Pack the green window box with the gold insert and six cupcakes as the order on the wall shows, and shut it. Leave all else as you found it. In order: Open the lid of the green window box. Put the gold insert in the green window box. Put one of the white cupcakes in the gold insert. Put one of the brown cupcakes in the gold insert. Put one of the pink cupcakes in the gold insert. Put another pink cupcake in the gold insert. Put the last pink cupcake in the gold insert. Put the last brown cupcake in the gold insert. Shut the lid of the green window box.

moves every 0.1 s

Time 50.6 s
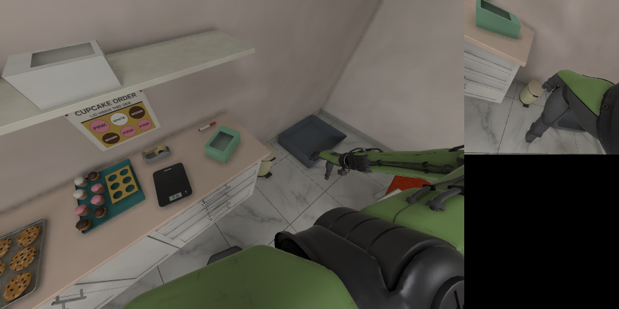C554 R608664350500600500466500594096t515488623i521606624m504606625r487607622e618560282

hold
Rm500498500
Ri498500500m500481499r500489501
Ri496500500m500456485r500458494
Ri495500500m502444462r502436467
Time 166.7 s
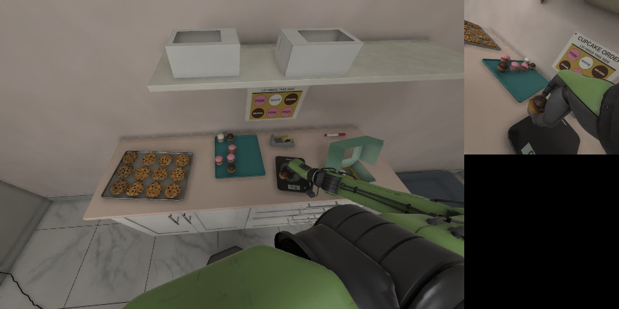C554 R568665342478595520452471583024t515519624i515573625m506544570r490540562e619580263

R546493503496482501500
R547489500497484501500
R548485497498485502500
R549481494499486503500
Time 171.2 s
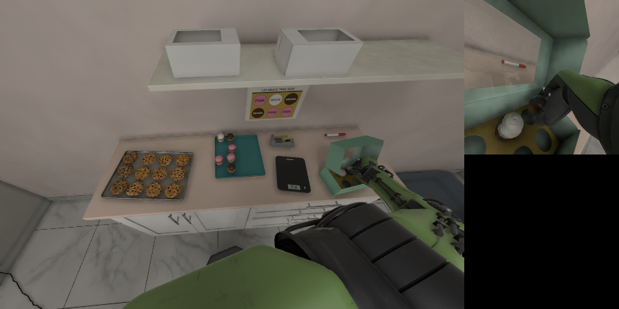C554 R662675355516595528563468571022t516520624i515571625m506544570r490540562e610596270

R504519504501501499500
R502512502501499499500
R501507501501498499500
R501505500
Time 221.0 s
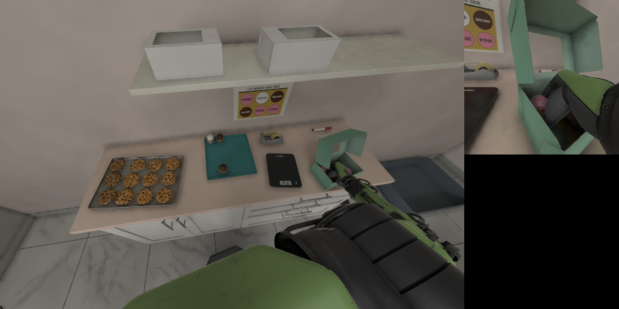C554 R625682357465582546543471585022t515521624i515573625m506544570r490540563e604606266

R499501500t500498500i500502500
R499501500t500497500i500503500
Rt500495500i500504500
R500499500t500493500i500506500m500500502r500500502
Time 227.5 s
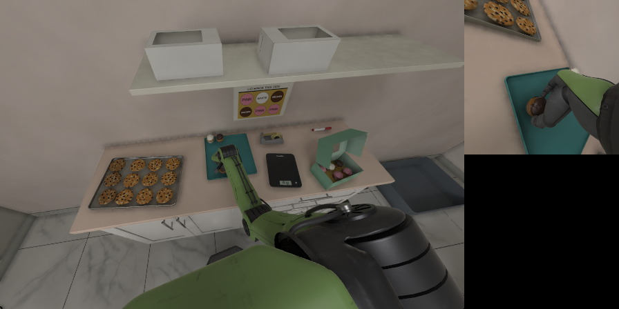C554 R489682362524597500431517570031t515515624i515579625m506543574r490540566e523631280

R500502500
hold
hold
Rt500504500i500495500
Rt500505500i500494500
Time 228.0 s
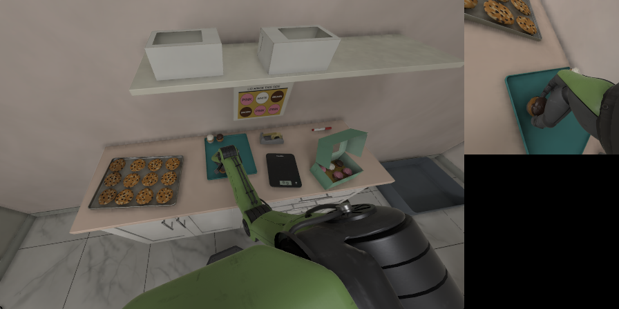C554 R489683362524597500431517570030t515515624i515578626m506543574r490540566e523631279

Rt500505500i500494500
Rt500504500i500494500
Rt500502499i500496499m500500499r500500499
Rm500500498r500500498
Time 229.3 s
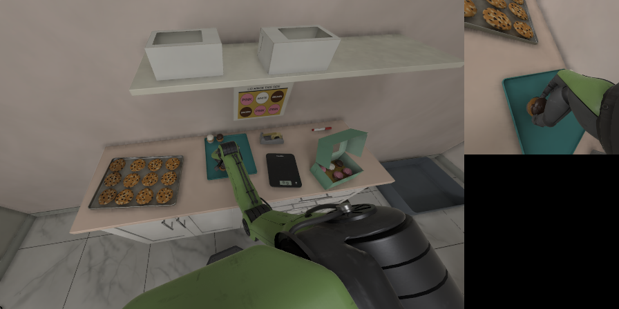C554 R489675362524597500431517571025t515518624i515573625m506543571r490540563e523631280

R514466514500508500500
R518470518499510500500
R518477519499510499500
R514485514500507500500
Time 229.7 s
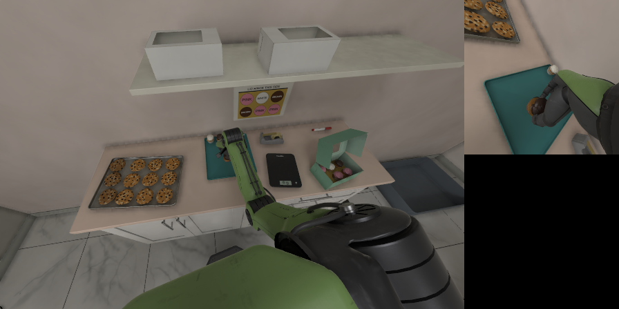C554 R496663369524597497441517579025t515518624i515573625m506543571r490540563e526628287

R509492508500504500500
R504496503500502500500
hold
Rt500503500m500500499r500501499
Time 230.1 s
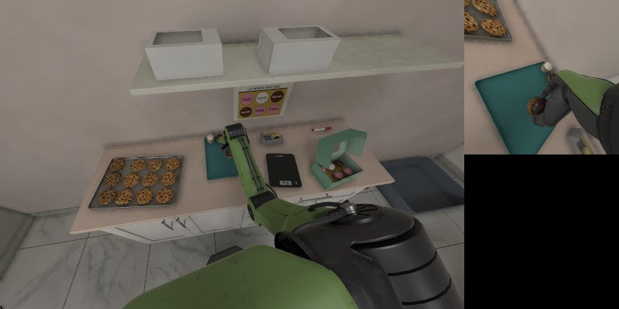C554 R498660371524597496444517581025t515519624i515573625m506543571r490540563e527627290

hold
hold
Ri501497500
R500500500
R500501501
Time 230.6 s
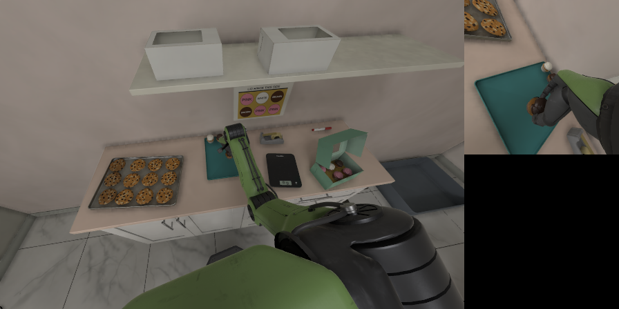C554 R498661371524597496444517581024t515519625i515573625m506543570r490541563e527627289

hold
R500500500
hold
hold
B500500497
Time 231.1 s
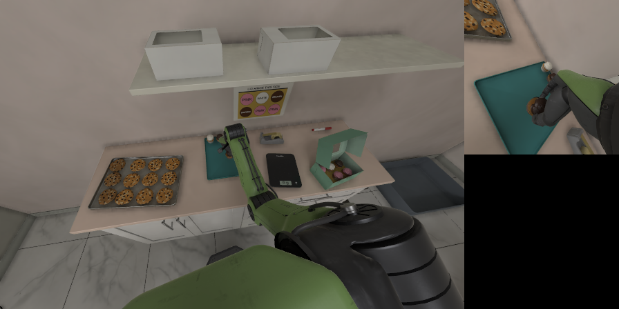C554 R498661371524597496444517581024t515519625i516572625m506543570r490541563e527627290

Rt500504500i500497500 B500500489
B500500476
R501500500 B500500463
R502500500 B500500451
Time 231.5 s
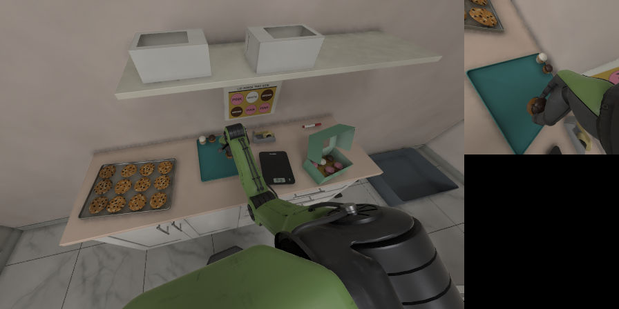C554 R499661371524597496444517581023t515520625i515572626m506543570r490541563e526627290

B500500442
B500500434
R501499499500500500500 B500500429
B500500425
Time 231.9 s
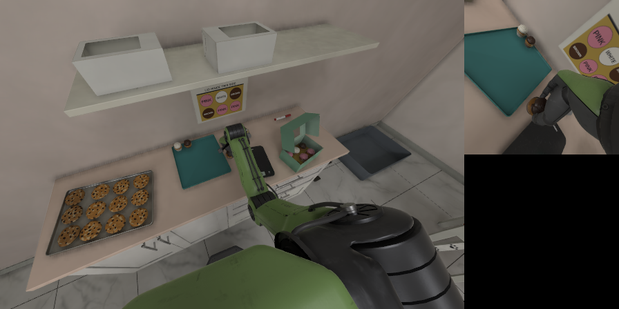C554 R499661371524597496444517581023t515520625i515572626m506543570r490541563e526627290

B500500423
R500500500 B500500423
B500500426
B500500430
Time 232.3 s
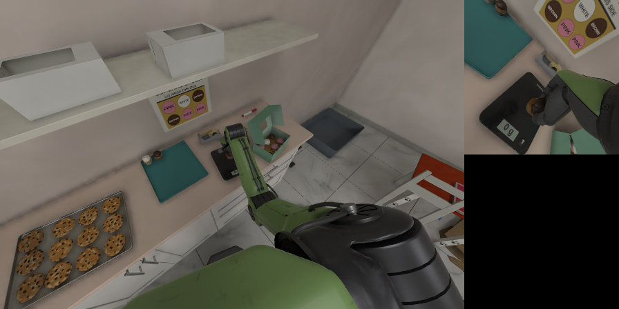C554 R499661371524597496444517581023t515520625i515572626m506543570r490541563e527627289

B500500437
B500500446
B500500456
R499500500 B500500467
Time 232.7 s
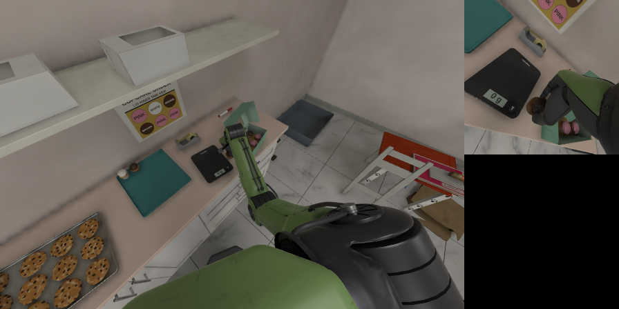C554 R499661371524597496444517581023t515520625i515572626m506543570r490541563e526627290

B500500479
R499500500
R499500500
hold
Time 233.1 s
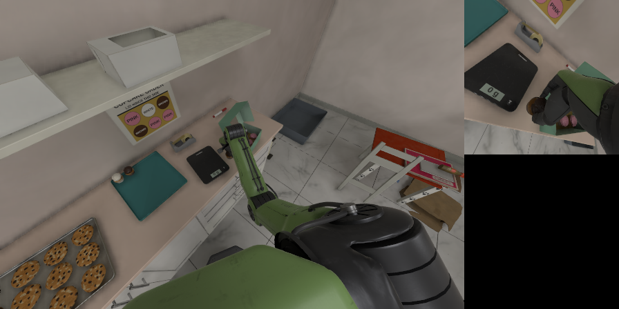C554 R498661371524597496444517581023t515520625i515572626m506543570r490541563e527627289

hold
R500499500
hold
hold
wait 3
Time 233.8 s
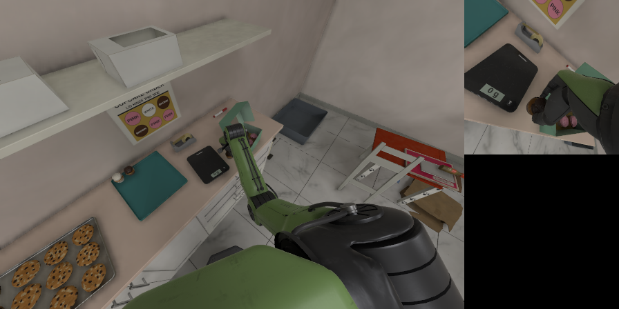C554 R498661371524597496444517581022t515520625i515572626m506543570r490541563e527627290

hold
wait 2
R501494501500501500500
R504486503500503501500
R507477506501506501500
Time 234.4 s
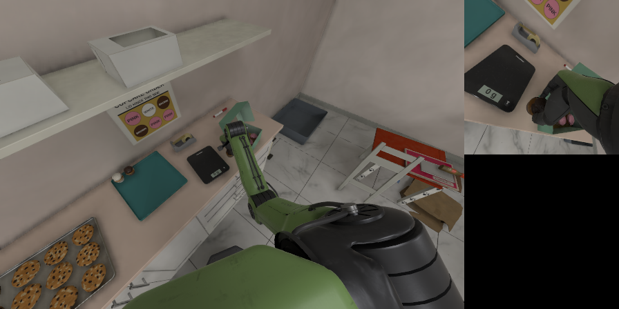C554 R500657372523597495447517583022t515520625i515572626m506543570r490541563e528627290

R510470508501508501500
R514460511501510502500t501504499i500495499
R518455513501513502500
R523458519501515501500
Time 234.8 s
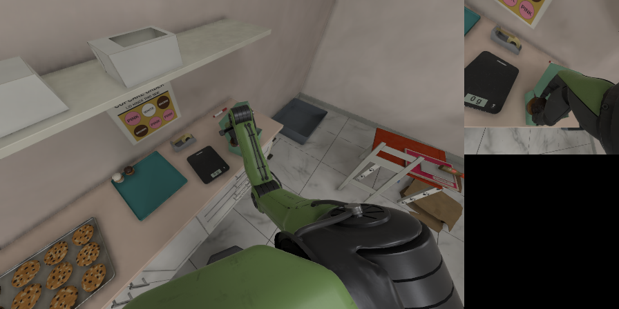C554 R506640377519598494461513591022t516521625i515571625m506543570r490541563e530623298

R528468526501516501500
R530492533500515500500
R529516537499513499500
R525535532498509499500
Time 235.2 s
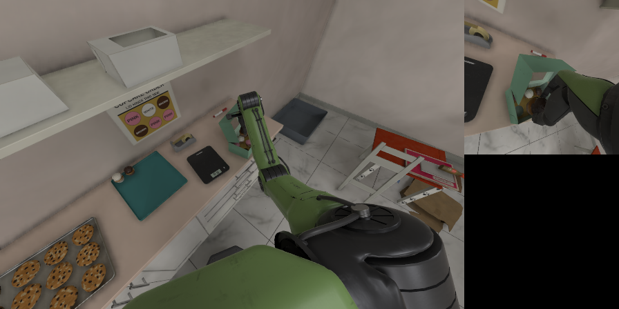C554 R517637389518598490479514597022t516521624i515571625m506543570r490541563e536615308

R521544524499506499500
R512546514499501498500
R504542508498497498500
R498531504499496499500
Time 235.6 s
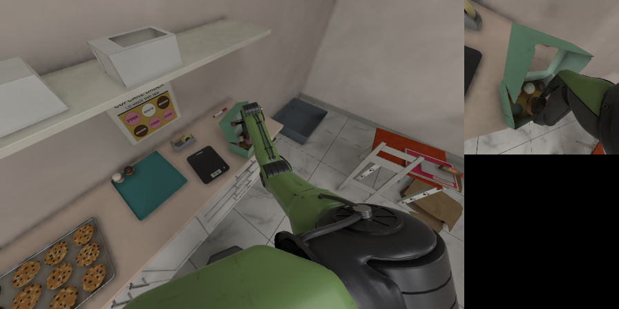C554 R522657397520597485482518597021t516521624i515571625m506543570r490541563e537613311

R498519502500497499500
R499509500
hold
R500500499500500500500
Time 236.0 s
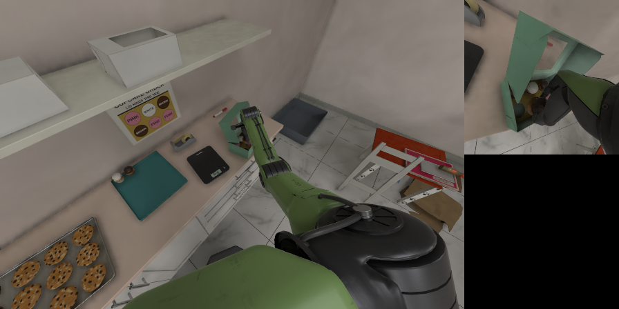C554 R522661397521597486480518596021t516521624i515571625m506543570r490541563e537613310

hold
R499500500
Rt499504500
hold
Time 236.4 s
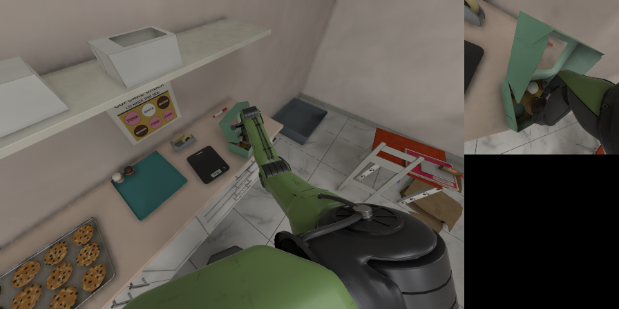C554 R522661397521597486480518596021t515521625i515571625m506543570r490541563e537613310

hold
R499506500499499500500
R498515500498498499500
R497527499497496499500
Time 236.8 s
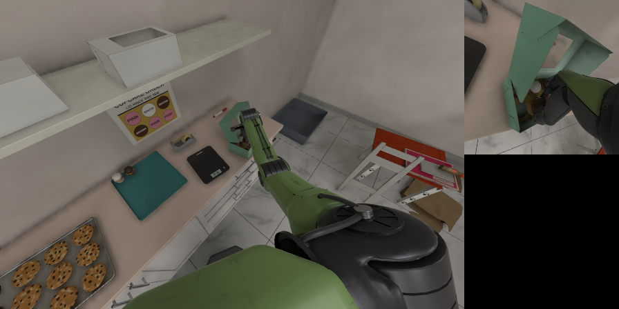C554 R522665397522596484478521595021t515521625i515571625m506543570r490541563e536613311

R497534498496496499500
R499533496496497499500
R500528496497499500500
R500520497498500500500
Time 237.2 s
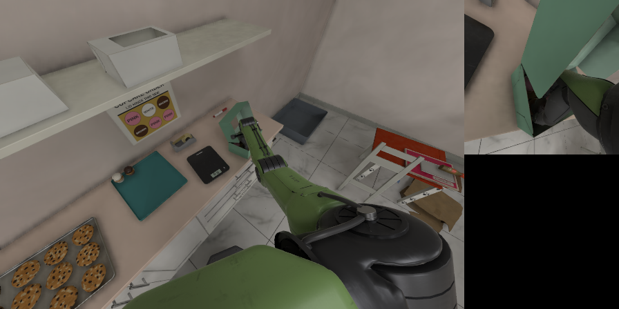C554 R521679395523595479476526593021t515521625i515571625m506543570r490541563e533610313

R500513498
R500508500499500500500
R500504501
R500501500
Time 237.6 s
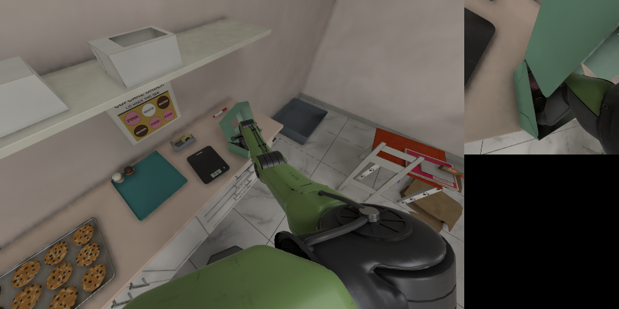C554 R521682395523595478475527593021t515521625i515571625m506543570r490541563e532607315

hold
R500500500
hold
hold
hold
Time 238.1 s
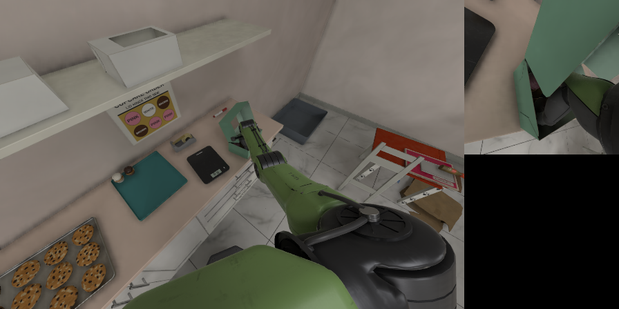C554 R521682395523595478475527593021t515521625i515571625m506543570r490541563e532607315

hold
Rt500502500i500498500
R500501500t500499500i500499500
Rt500498500i500502500
R500501500t500497500i500503500
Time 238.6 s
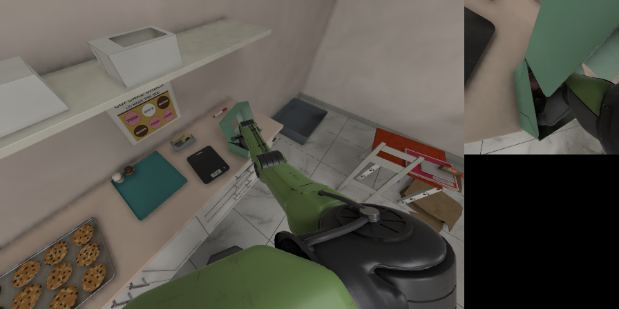C554 R521682395523595478475527593023t515520625i515572625m506543570r490541563e532607316

R500500499t500496500i500504500
R500498499t500492500i500508500m500500502r500500501
R500494500499500500500i500507500m500500503r500499502
R500488501498500499500r500499503
